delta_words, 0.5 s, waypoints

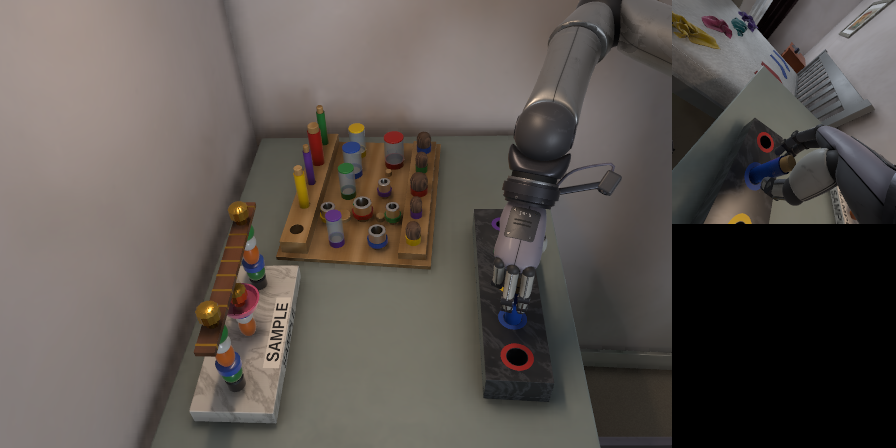R 173 589 476, -1 100 -4, -43 -4 -90, 30, tips 13 18 104, 20 61 105, 5 61 105, -8 34 54. Base. Camera 687, -7 68 73, 99 10 0

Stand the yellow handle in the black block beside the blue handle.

R left 30 up 63 away 28 cw 7 close 2t500501500i500499500m500499500r500500500 B500500500
